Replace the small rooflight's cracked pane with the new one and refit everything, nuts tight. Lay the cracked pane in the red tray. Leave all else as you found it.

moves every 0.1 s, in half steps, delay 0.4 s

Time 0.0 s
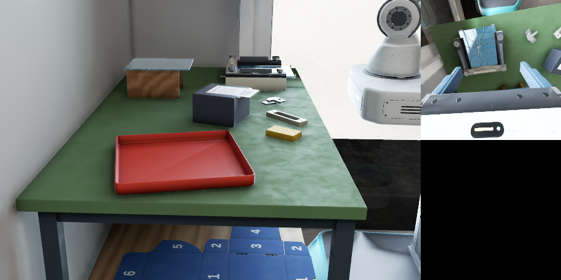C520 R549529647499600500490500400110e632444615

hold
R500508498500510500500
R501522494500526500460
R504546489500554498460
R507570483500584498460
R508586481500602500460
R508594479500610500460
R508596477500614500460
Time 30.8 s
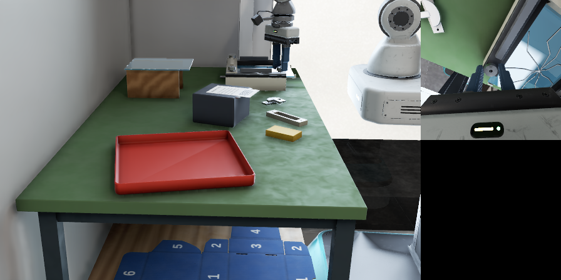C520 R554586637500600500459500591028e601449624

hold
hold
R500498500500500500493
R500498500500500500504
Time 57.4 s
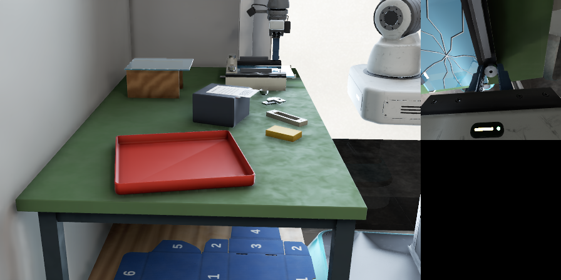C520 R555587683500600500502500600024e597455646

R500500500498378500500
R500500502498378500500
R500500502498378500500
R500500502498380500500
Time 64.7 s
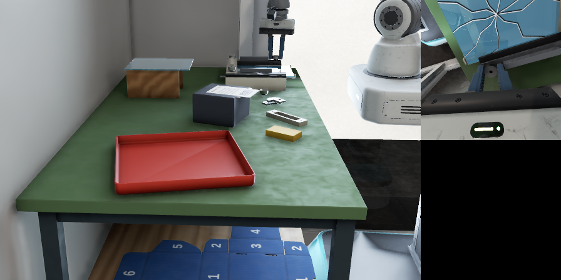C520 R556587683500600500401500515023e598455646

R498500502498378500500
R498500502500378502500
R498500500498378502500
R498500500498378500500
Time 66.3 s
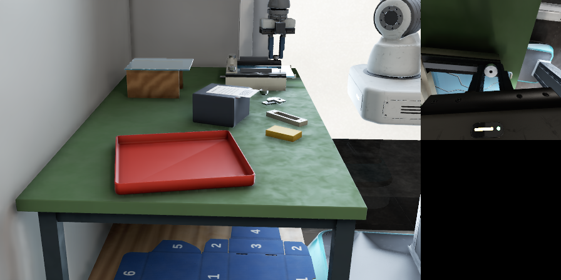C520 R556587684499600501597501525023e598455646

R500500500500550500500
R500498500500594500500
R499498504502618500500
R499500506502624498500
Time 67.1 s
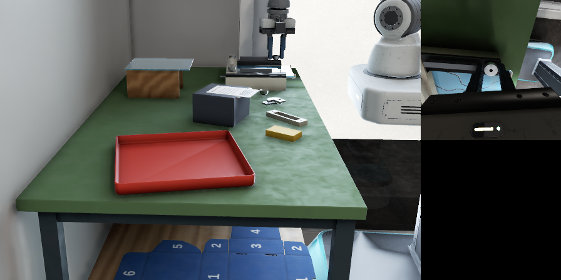C520 R556587683500600500599500513028e598455646

R500500498502622500500
R500500500500622498500
R500500500500622498500
R500500500500622500500
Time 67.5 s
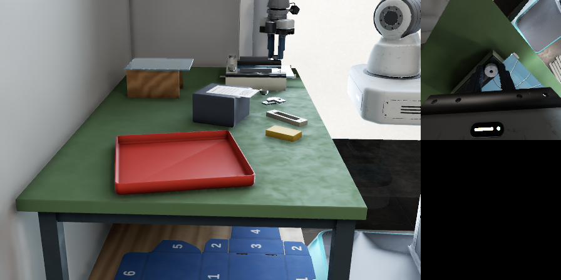C520 R556587684500600500564500424028e598455646

R500500500502622500500
R500498500500622500500
R500498500500622500500
R500500500500622500500
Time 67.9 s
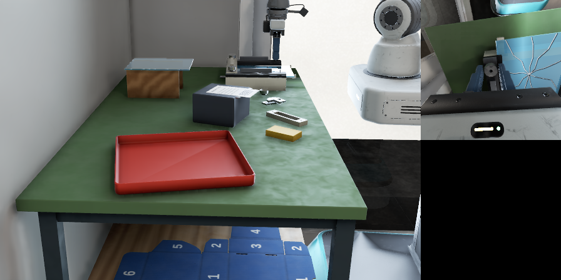C520 R555587684500600500492500400028e598455646

R500500500500622500500
R499500504500622500500
R500500500500622498500
R500500500502622498500
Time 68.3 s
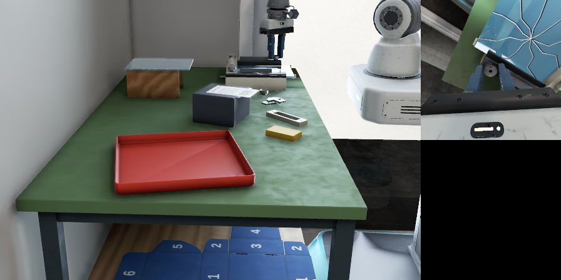C520 R556587683500600500412500452029e598455646

R498500500502622500500
R500500500502622500500
R502500500500622500500
R500500500500622500500
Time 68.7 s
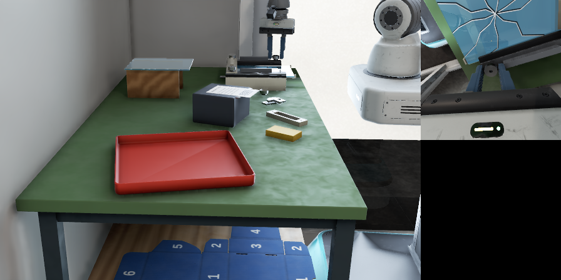C520 R556587683500600500408500538028e598455646

R500500500500622500500
R500498498500612500489
R500500500500572500500
R500500500
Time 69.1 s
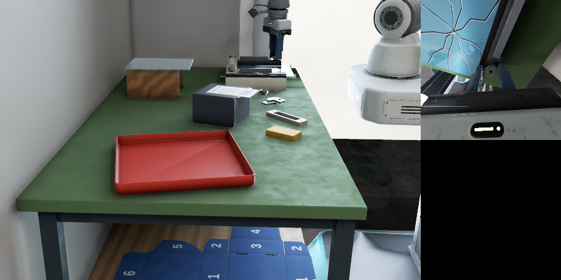C520 R556587683500600500471500596028e598455646

hold
R500500500500500500500
R500500500500500500494
hold
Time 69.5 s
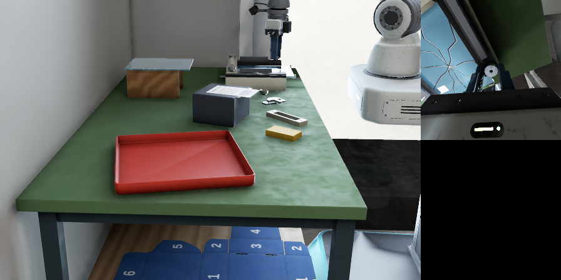C520 R556587684500600500544500590024e598455646

hold
R500500500500450500500
R500500500500402500500
R500500500500380500500
R500500500500380500500
R500500500500378500500
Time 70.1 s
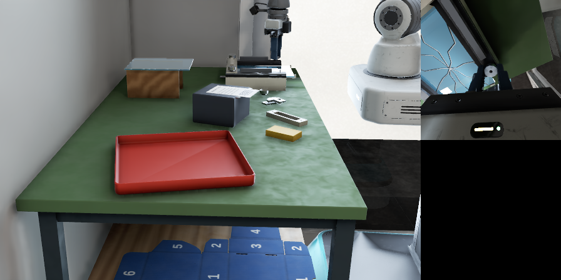C520 R556587684500600500543500591022e598455646

R500500500500378500500
R500500500500378500500
R500500500498378500500
R500500500498378500500
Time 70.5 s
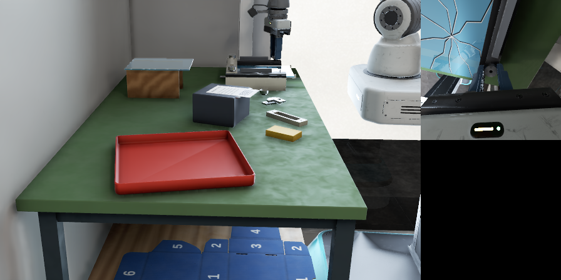C520 R556587683500600500459500591022e598455646

R500500500498378502500
R500500500498378502500
R500500500500380500500
R498500500500380502500
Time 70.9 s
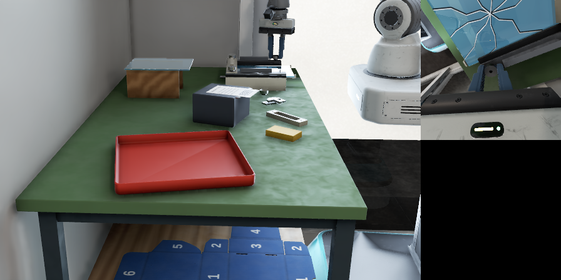C520 R556587683500600500403500526022e598455646

R498500500498378502500
R498500500498378500500
R500500500498378500500
R500500500500378502500
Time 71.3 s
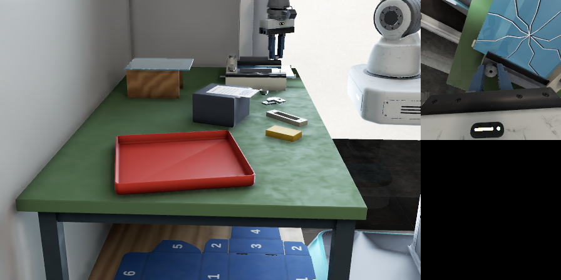C520 R556587683500600501419500442022e598455646

R498500500500378502500
R498500500500378500500
R498500500500378500500
R498500500498378500500
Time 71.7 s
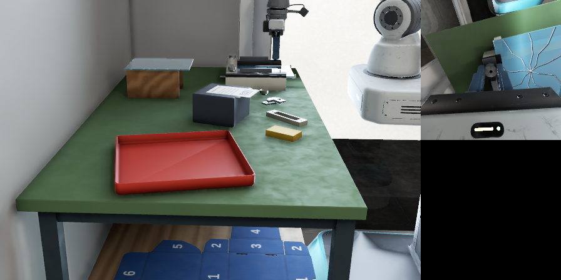C520 R556586683500600500494500400022e598455646

R500500500498378502500
R500498500500378502500
R500496500500378502500
R500496498500378500500
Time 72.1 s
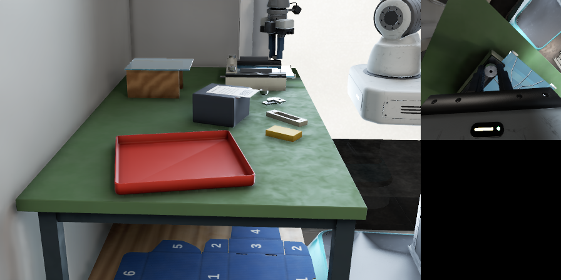C520 R556586684500600500574500432022e598455646

R500496500500386500500
R500496500500428500500
R500498500500472500500
hold
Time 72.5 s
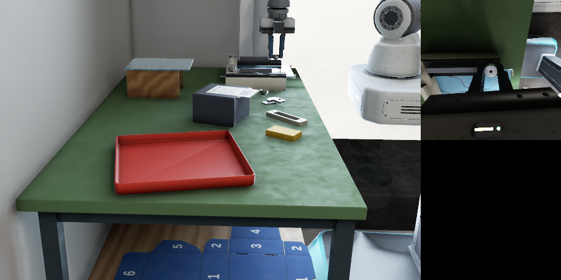C520 R556586684500600500599500514022e598455645

hold
R500494500500512500500
R500486500500526500500
R494474499500546500500
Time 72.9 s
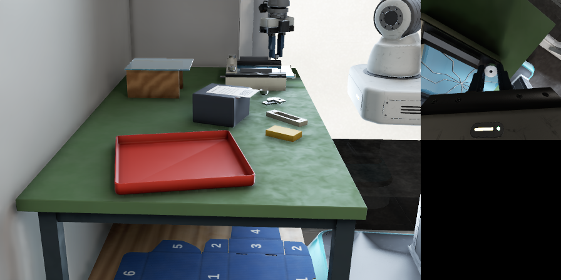C520 R556586683500600500584500555022e598454645

R484468497500564500500
R458472494500576500500
R429482491500580500500
R399492485500582500500
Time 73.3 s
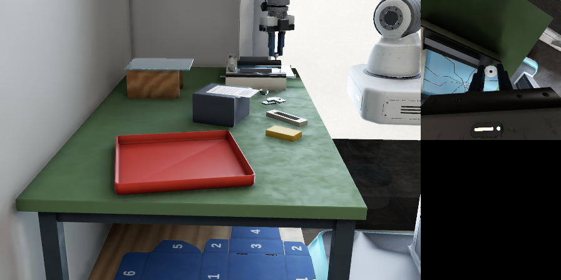C520 R555584683500600500590500544022e599454644

R381498482500584500500
R375500480500584500500
R373502482500584500500
R375506482500584500500
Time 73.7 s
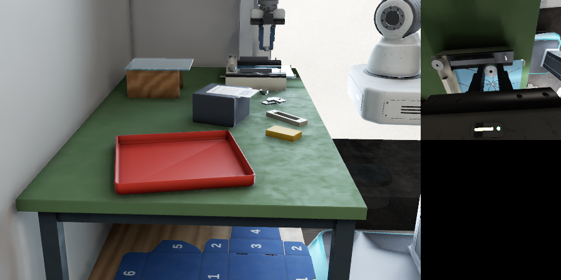C520 R547579682500600500600500497022e598454642

R381514482502584500500
R397532485502582502500
R417548486502582502500
R447560492500584502500
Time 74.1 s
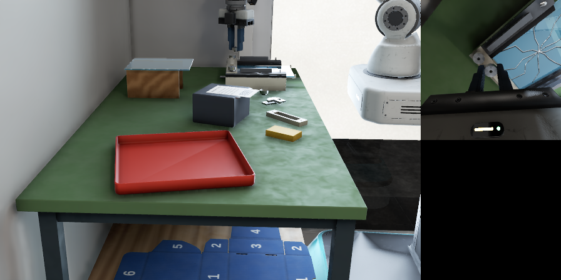C520 R518579678501600500576499435022e583461643

R472564497500584502500
R490562500500580502500
R498556500500572500500
R502542500500556500500
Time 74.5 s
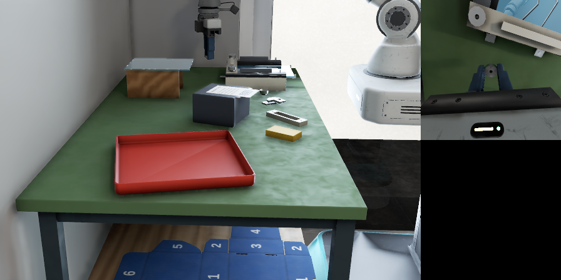C520 R498586675501600500525500403022e568472644

R502526500502536500500
R502512500500518500500
hold
hold
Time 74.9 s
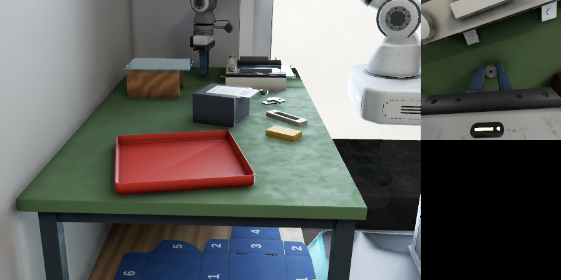C520 R495599675500600500471500404022e561480646

R500500500
hold
hold
hold
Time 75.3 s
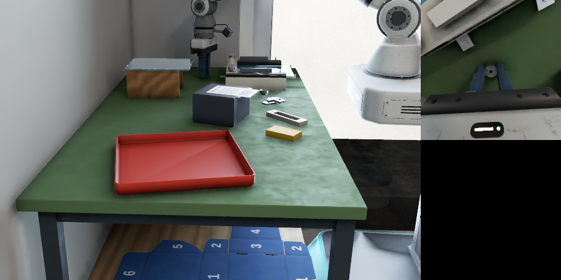C520 R495601675500600500459500409022e560482647

R500500500500500500511
hold
hold
hold
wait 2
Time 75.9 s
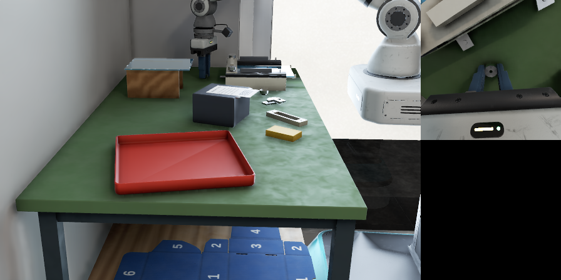C520 R495601675500600500459500409023e560482647

R502494500502516500500
R502484500502536500500
R502466500500566500500
R502452500500590500500
R507440503500606500500
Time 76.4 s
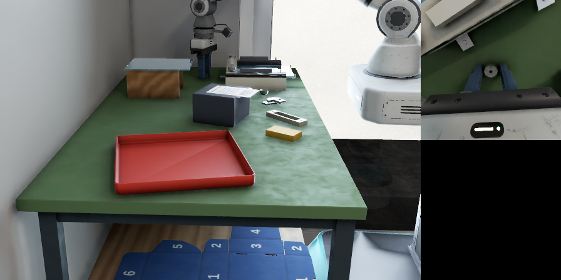C520 R495601675500600500459500409033e560482647

R519438508500612500500
R541440518500614500500
R562446528500612500500
R581458536500610500500
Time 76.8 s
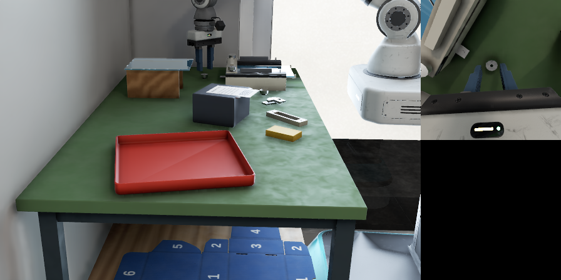C520 R496593675500600500418500442033e562479646

R584472538500602498500
R567486531500578498500
R545494521500552500500
R523496508500526500500
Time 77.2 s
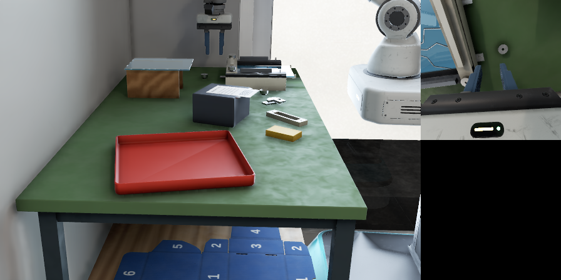C520 R504582678500600500401500510033e571470645

R508498501
R500500500
hold
R500500500500502500500
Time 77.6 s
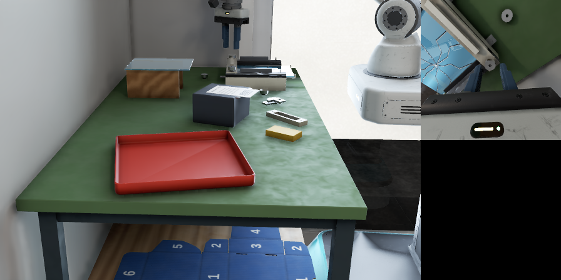C520 R518578685499600500425500566033e581464646

R500502500500512500500
R500504500500526500500
R500506500500550500500
R500510500502572498500
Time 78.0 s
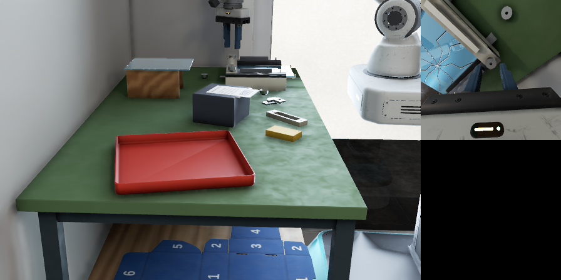C520 R519578685500600500425500567033e581463646

R500512500502586498500
R500512500500592500500
R502514500500590500500
R500516500500580500500
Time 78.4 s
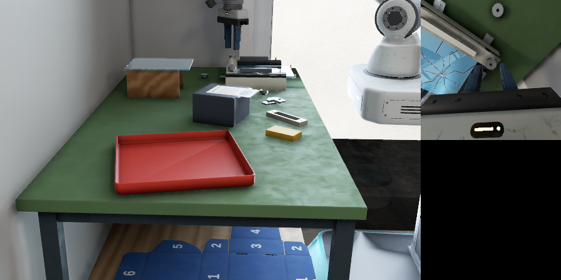C520 R519579685500600500446500584033e581463647

R500520500502556500500
R500522500502534500500
R500518500
R500512500500504500484
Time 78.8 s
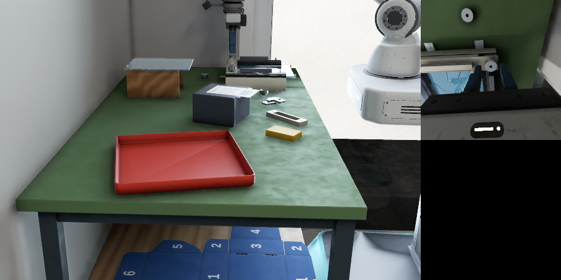C520 R519582685500600500507500600033e580465647

hold
hold
hold
hold
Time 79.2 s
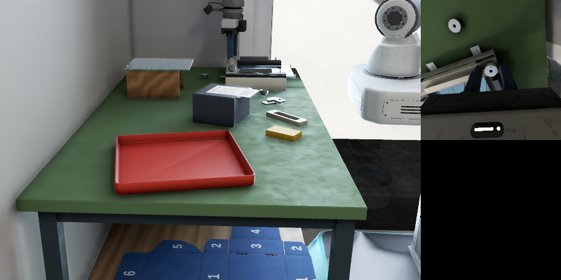C520 R519586685500600500529499596033e578466648

hold
R500500500500500500494
R500500500500492500500
R500500500500450500500
R500498500500406500500
R500498500498382500500
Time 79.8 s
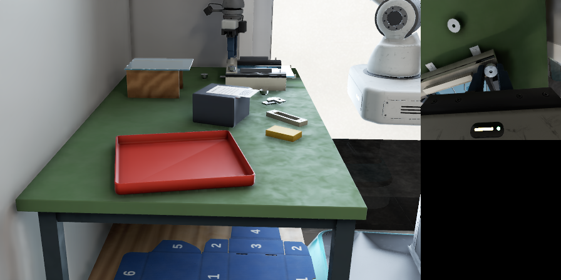C520 R519587685500600500529500596023e578467649

R500498500498378500500
R500498500498378500500
R500498500498378500500
R500498500498378500500
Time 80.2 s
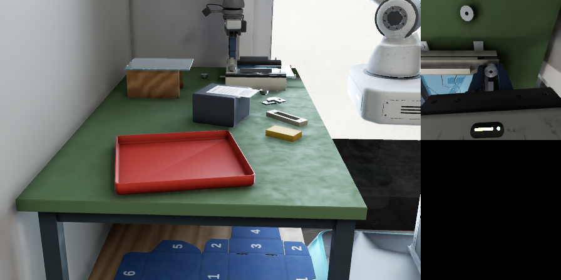C520 R519587685500600501484499599023e578467648

R500498500498380500500
R500498500498380498500
R500498500498378498500
R500498500498378498500
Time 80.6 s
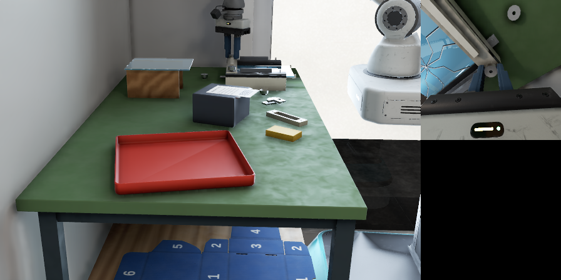C520 R519587685500600501419499559023e578466648

R500498500498378498500
R500498500500378500500
R500498500500378500500
R500498500500378500500
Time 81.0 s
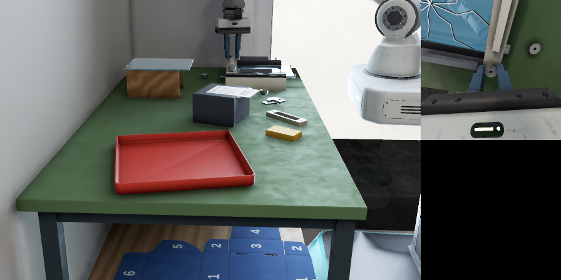C520 R519587685499600500403500476023e578466648

R500498500498378500500
R500498500498378500500
R500498500498378500500
R500498500498378500500
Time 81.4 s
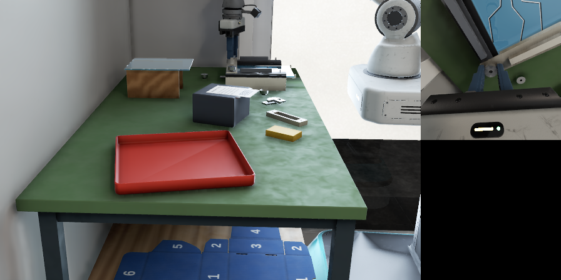C520 R519587685500600500468500405023e578466649

R500498500498378500500
R500498500498378500500
R500498500498378498500
R500498500498378498500
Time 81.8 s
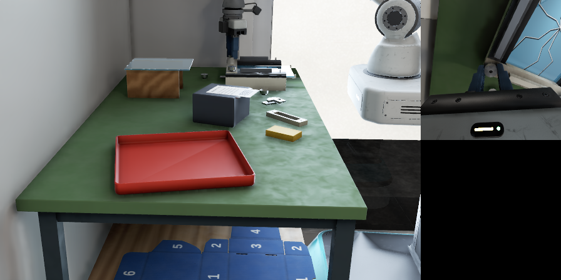C520 R519586685500600501553501415023e578466648

R500498500498378498500
R500498500500378500500
R500500500500388500510
R500500500500428500505
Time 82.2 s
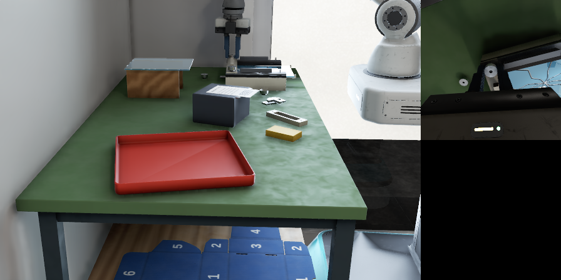C520 R519586685499600500599501488023e578466648

R500500500500472500500
hold
R502500500500508500500
R502498500500550500500
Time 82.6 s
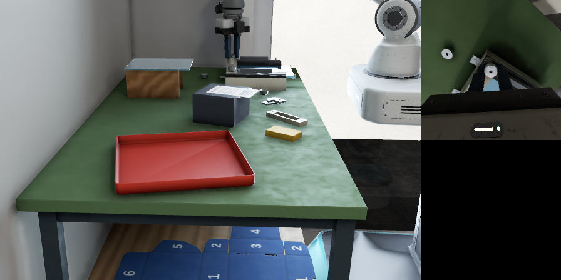C520 R519586685500600500576500564023e578466649

R500498500500594500500
R500500500500616500500
R500500500500622500500
R500500500500622498500
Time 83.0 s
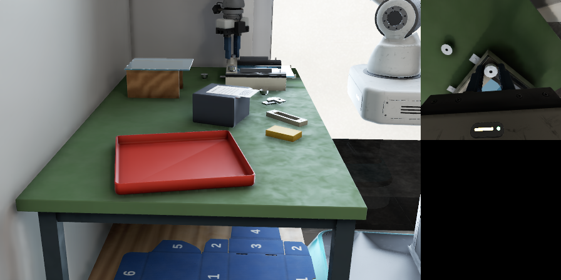C520 R519586685500600500577500564028e578466649

R500500500502622498500
R500500498502622500500
R500500498500622500500
R500498500500622500500
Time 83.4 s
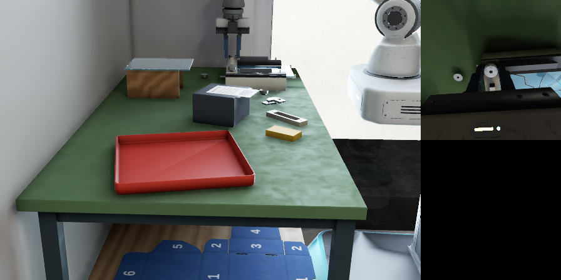C520 R519586685500600500599500486028e578466649

R500500502500622500500
R502500500502622500500
R502500500500622500500
R500498500500622500500
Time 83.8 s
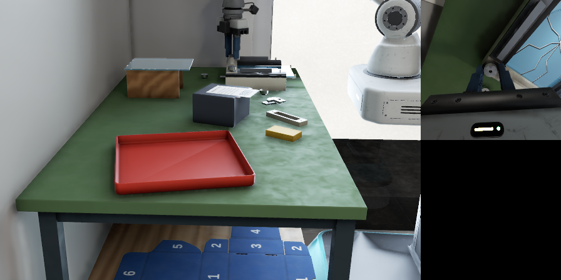C520 R519586685500600500561500421028e578466648

R500498500500622500500
R500500500500620500500
R500500500500620500500
R500500500500622498500
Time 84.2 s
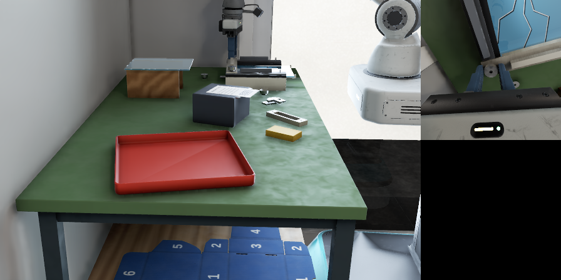C520 R519586685500600500466500406028e578466649

R500500498500622498500
R500500498502622500500
R500500500502622500500
R500498500502622500500
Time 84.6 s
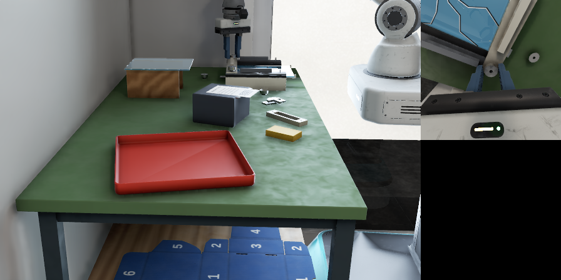C520 R519586685500600500410500456028e578466649

R500500500500622500500
R500500500500622500500
R500500500500622500500
R500498500502622500500
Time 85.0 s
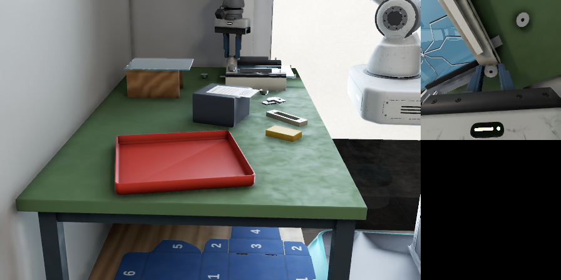C520 R519586685500600500414500552028e578466648

R502498500502614500489
R500500500500572500500
R500500500500528500500
hold
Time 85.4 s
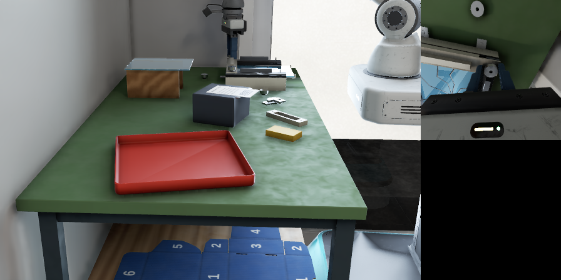C520 R519586685500600500486500599028e578467649

hold
hold
R500500500500450500500
R500500500500400500500
